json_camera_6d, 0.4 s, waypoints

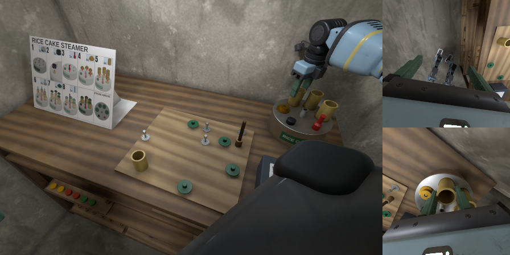R 402 -134 694, 0 70 71, 90 -31 30, 42. L -292 143 204, 0 71 71, 61 -56 56, 110. Base. Head -36 45. Camera 536, 0 -71 -71
{"right": {"position": [0.402, -0.134, 0.694], "rotation": [-0.434, -0.640, 0.634, 0.901, -0.309, 0.305], "gripper": 0.042}, "left": {"position": [-0.292, 0.143, 0.204], "rotation": [-0.790, -0.432, 0.435, 0.613, -0.560, 0.558], "gripper": 0.110}, "base": [0.000, 0.000, 0.000], "head": [-0.630, 0.786]}

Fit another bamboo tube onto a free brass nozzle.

{"right": {"position": [0.402, -0.134, 0.694], "rotation": [-0.434, -0.636, 0.638, 0.901, -0.307, 0.307], "gripper": 0.052}, "left": {"position": [-0.292, 0.143, 0.204], "rotation": [-0.790, -0.432, 0.435, 0.613, -0.560, 0.558], "gripper": 0.110}, "base": [0.000, 0.000, 0.000], "head": [-0.629, 0.786]}
